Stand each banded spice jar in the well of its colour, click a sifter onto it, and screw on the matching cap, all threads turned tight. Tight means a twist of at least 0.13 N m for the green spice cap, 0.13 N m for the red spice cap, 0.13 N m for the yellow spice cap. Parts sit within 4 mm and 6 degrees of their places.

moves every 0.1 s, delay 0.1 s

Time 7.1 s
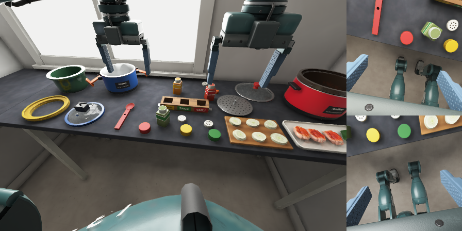C542 R537539319500600500599500486110e597497275 L466545347500600500599500487110e410501299

hold
B504500504
B514500515
B527500529
B540501542
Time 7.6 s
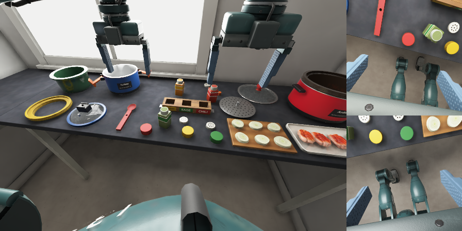C542 R537539319500600501599500486110e598497274 L466545347500600500599500487110e410501299

B551502553
B559502561
B562502566
B563503567
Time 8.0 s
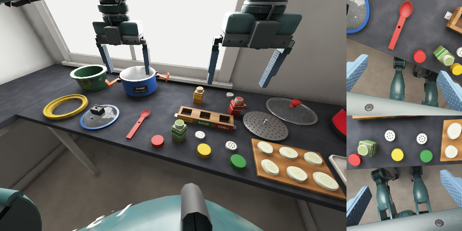C542 R537539319500600500599500486110e598497270 L466545347500600500599500487110e411501297

B560503564
B554502557
B545501548
B533501536
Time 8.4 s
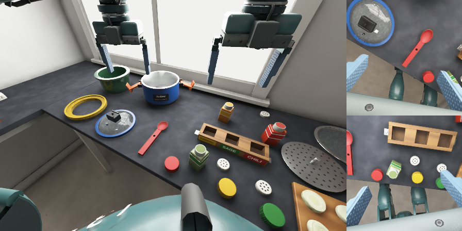C543 R537540319500600500599500486110e598497271 L466545347501600499599499487110e411501297

B520500522
hold
hold
hold
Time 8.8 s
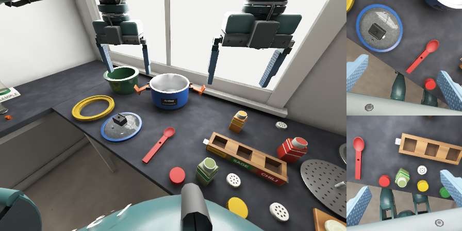C543 R537540319500600500599500486110e597497276 L466545347500600499599499487110e410501298

hold
hold
hold
hold
R504503504500502500464
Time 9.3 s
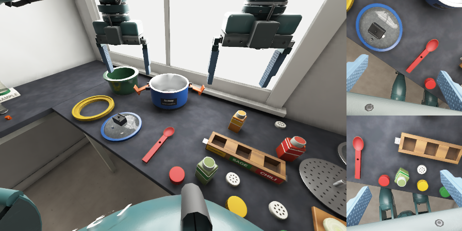C542 R537539319500600500599500486110e597497275 L466545347500600500599500487110e410501299

R510508509500505500500
R517519516500509500500
R523529521500512500500
R526536524500514500500
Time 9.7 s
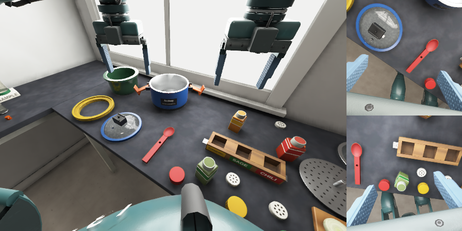C542 R541543322500600500598500479086e599499276 L466545347500600500599500487110e410501299

R527539524500515500500e511517503
R527540525500515500500e509516503
R527541525500515500500
R527541525500515500500
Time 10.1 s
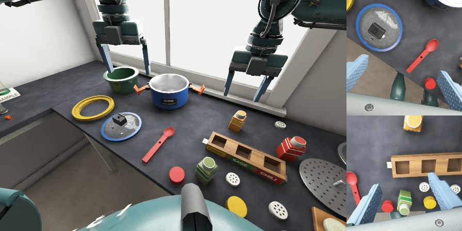C542 R553560333500600500591500459074e604507278 L466545347500600500599500487110e410501299

R527542524501515500500
R525539523501514500500
R523536521500513500500
R517526516500510500500
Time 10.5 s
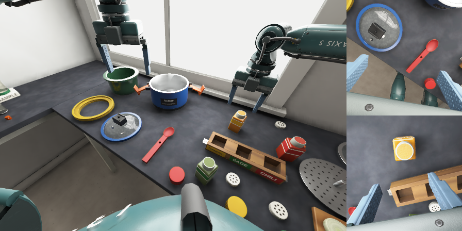C542 R564577343500600500580500440074e606516281 L466545347500600500599500487110e410501299

R510517510501506500500
R504507504501503500500
R502502501
hold
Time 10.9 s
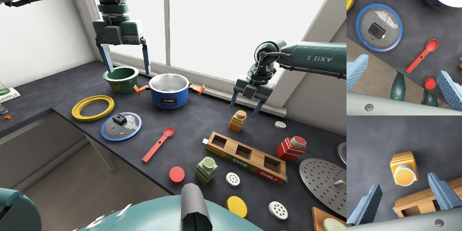C542 R569585347500600500573500432074e606520282 L466545347500600500599500487110e410501299

hold
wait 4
R499499500
hold
hold
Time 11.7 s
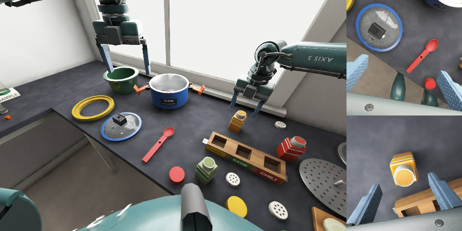C542 R569585347500600500573500432074e606520282 L466545347500600500599500487110e410501299

hold
R501507501500500500486e498498501
R502515502e499503502
R502523502
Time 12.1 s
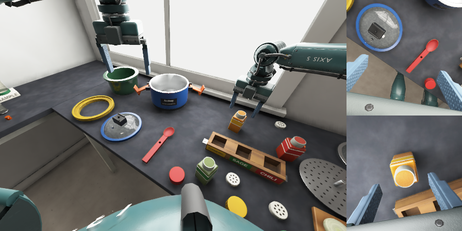C542 R570587348500600500573500432070e606520282 L466545347500600500599500487110e410501299

R501528501
R501525500
R500517499
R500509500
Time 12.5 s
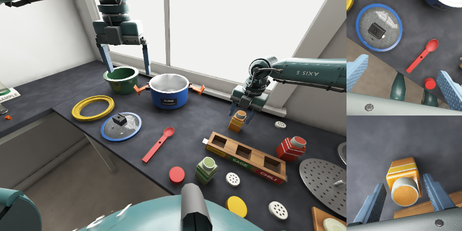C542 R570597348500600500573500432060e606524284 L466545347500600500599500487110e410501299

hold
hold
R500500500500500500479
hold
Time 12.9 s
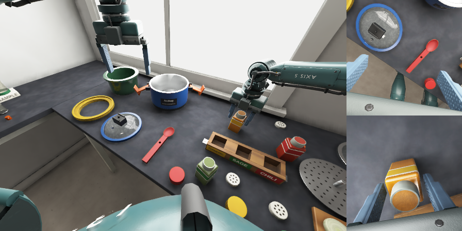C542 R570599348500600500573500432060e606525284 L466545347500600500599500487110e410501299

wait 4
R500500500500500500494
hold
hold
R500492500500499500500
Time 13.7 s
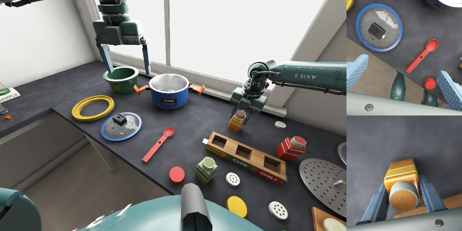C542 R570599348500600500573500432045e606525284 L466545347500600500599500487110e410501299

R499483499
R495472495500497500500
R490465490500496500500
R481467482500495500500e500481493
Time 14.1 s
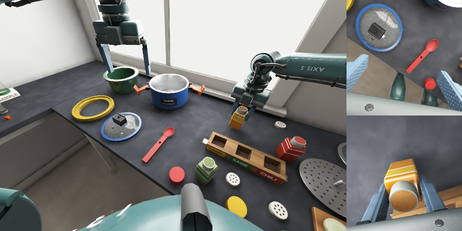C542 R569590346500600500575500434045e606523283 L466545347500600500599500487110e410501298

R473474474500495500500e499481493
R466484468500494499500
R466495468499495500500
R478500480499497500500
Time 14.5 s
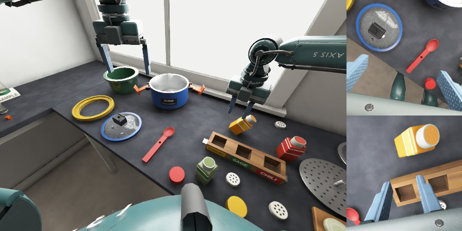C542 R557581335501600501580500440039e606515280 L466545347500600500599500487110e410501299

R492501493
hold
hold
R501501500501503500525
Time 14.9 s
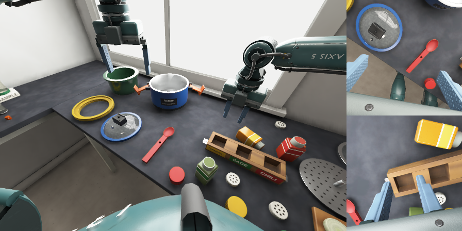C542 R553581332500600500581500442039e606514280 L466545347500600500599500487110e410501299

R502501500502506501500
R504503500503510502500
R506504501503514503500
R507505501504517504500
